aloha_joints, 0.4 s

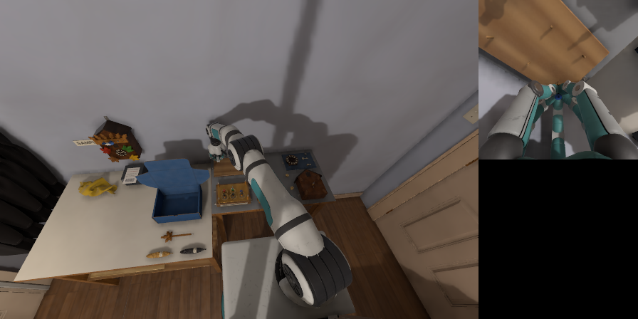R joints -19 80 44 -1 54 -55, 747 231 937, 4 0 -100, 28 96 1, 6, tips 0 -11 145, 11 -4 146, 7 8 146, -7 8 146, -10 -3 145. Torso joints 889. Base. Camera 20 180 1829, 62 -7 -78, -11 -99 0
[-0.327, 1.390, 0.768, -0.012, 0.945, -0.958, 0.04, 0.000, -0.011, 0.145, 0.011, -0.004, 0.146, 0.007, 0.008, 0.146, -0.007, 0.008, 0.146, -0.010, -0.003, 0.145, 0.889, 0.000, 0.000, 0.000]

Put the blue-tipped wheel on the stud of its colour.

[-0.311, 1.121, 1.226, -0.009, 0.754, -1.102, 0.00, 0.000, 0.002, 0.138, -0.007, 0.002, 0.134, -0.005, -0.006, 0.134, 0.005, -0.006, 0.134, 0.008, 0.001, 0.133, 0.889, 0.000, 0.000, 0.000]
